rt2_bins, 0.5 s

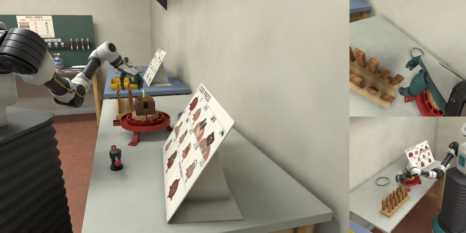R 648 -174 169, 9 6 -99, 56 -83 0, 63, tips 15 8 124, 24 86 125, 6 86 125, -10 41 66, -21 39 60. Base. Camera -504 -784 454, 90 29 -33, 31 -95 0

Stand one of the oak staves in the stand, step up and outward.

0 132 132 123 128 127 119 88 128 128 128 128 128 128 128 128 128 128 128 128 128 128 128 128 128 128
